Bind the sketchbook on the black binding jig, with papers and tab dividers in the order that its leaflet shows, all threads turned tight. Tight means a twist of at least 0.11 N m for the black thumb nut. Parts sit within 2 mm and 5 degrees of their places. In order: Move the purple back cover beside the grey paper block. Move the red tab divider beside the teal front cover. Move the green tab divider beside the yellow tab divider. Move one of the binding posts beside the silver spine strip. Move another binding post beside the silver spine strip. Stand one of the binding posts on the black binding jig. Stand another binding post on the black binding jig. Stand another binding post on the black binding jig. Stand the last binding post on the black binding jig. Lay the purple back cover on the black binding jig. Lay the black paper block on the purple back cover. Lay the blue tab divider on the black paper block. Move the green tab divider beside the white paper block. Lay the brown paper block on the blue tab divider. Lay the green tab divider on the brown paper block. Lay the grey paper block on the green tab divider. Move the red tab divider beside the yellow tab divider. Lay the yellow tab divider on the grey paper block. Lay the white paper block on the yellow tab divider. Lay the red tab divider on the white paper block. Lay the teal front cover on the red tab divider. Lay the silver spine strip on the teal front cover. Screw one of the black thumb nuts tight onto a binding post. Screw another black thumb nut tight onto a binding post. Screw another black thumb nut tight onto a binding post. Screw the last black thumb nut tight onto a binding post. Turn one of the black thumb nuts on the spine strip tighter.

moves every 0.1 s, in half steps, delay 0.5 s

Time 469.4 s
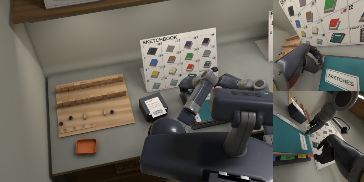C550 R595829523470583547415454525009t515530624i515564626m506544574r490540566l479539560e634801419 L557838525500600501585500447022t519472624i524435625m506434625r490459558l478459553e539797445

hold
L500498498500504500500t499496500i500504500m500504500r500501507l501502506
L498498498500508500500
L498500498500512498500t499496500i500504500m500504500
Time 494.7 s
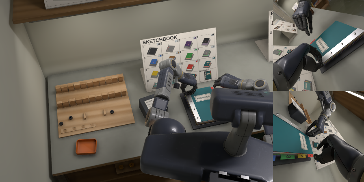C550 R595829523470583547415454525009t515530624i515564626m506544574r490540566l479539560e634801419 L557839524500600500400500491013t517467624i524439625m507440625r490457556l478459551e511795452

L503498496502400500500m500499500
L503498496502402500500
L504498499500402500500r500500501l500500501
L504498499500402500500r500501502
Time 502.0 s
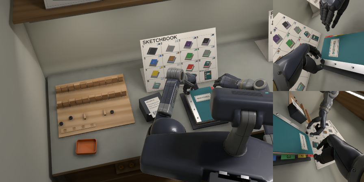C550 R595829523470583547415454525009t515530624i515564626m506544574r490540566l479539560e634801419 L556833524500600500434500425026t515474624i523432625m506433625r490459566l479461559e510808438

L500520498
L500510498
L500502498
hold
hold
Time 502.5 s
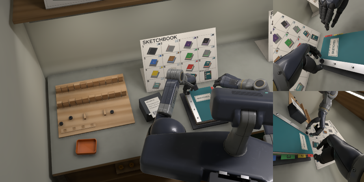C550 R595829523470583547415454525009t515530624i515564626m506544574r490540566l479539560e634801419 L556836524500600500434500425026t515474624i523432625m506433625r490459566l479461559e511809437

Lt500495500i500504500m500504500
L500498498500502500500
L500498498500504500500t500495500i500504500m500505500
L498498498500506500500t500496500i500504500m500505500
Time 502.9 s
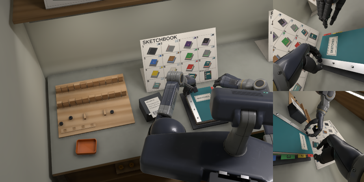C550 R595829523470583547415454525009t515530624i515564626m506544574r490540566l479539560e634801419 L557838524500600500434500425026t515474624i523432625m506433625r490459566l479461559e511809437

L498498498500512500500i500504500
L500498498500520500500t501493498i500503499m500503498r500500499l500499499
L500500498500546500500t501486495i499505498m500505497r500500497l501500497
L500500498500574500500t502482493i499507497m500507496l501499497
L500498500500586500500t500485494r500500497
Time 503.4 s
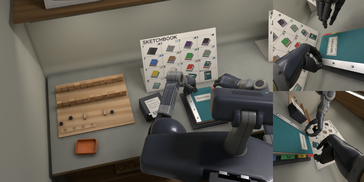C550 R595829523470583547415454525009t515530624i515564626m506544574r490540566l479539560e634801419 L557838524500600500432500427017t515469624i523437625m506437625r490459566l479461559e510809437

L500496498500580500500t499484494i499508497m500508496r500500497l501499497
L500496498500550498500t497484494i498510497
L501496496t496483494r500500497l500500498
Lt496480492i498512496m500508497r500499497l500500498
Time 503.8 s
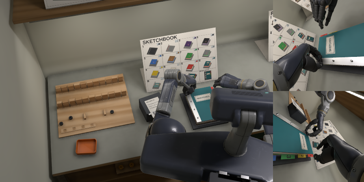C550 R595829523470583547415454525009t515530624i515564626m506544574r490540566l479539560e634801419 L556838524500600500415500448012t516466624i524438625m506439625r490459564l479461558e509804444

Lt496477490i498514495m500509496l500500498
Lt497481493i499511496m500508497
L501496496502496500500t499494498i499504499m500503499r500500501l500500501
L501496496502484500500t500501500i500499500m500499500
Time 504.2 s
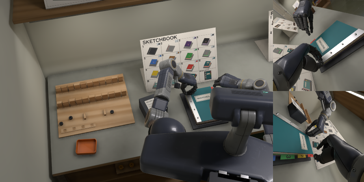C550 R595829523470583547415455525009t515530624i515564626m506544574r490540566l479539560e634801419 L556838524500600500400500491011t519465623i524437625m506440624r490459561l479460554e510795452

L501496496500454502500t500502500i499497500m500497500r500501501
L501496496500422502500t499502500
L501498496500408500500
L501500496500414498500i500501500
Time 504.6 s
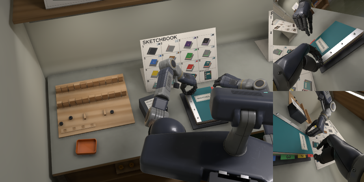C550 R595829523470583547415455525009t515530624i515564626m506544574r490540566l479539560e634801419 L556838524500600500400500491011t519465623i524438625m506441624r490459558l479460553e510795451

L502500498500446498500i500501500m500501499
hold
hold
L498498498502500502500
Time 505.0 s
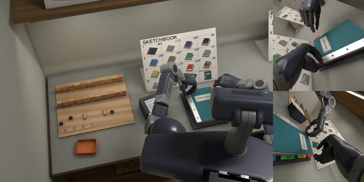C550 R595829523470583547415454525009t515530624i515564626m506544574r490540566l479539560e634801419 L556838524499600500413499450017t519468624i523435625m506437624r490459560l478460554e509806441

hold
L501498496500500500500
Lt496499501i501503501m500501502r500500507l500501506
Lt496498501m500497502
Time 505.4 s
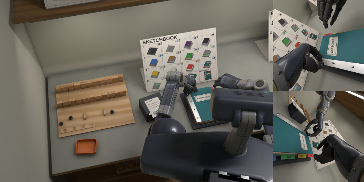C550 R595829523470583547415454525009t515530624i515564626m506544574r490540566l479539560e634801419 L557838524501600500434500425017t519468624i523436625m506438624r490460560l478460554e511809437

L500500498500502500500i501505500r500500505
L500500498500506500500t500491497i499505498m500504498r500499500l501500500
L498498500500508500500t502482493i498508496m500510496r500500497l501500497
L498498500500512500500t501490496i499504498m500506498
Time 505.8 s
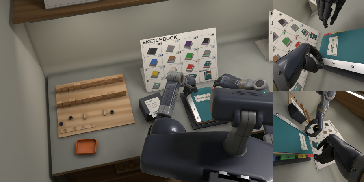C550 R595829523470583547415454525009t515530624i515564626m506544574r490540566l479539560e634801419 L556838524500600500434500425017t519468624i523436625m506438624r490460560l478460554e511809437

L500496498500520500500t501490496i499505498r500500497
L500496498500546500500t501486495i499507498m500506498r500500497l501499497
L500498498500572500500t501483494i498509497m500508497
L500498500500584500500t500481492i498511496m500508496r500500497
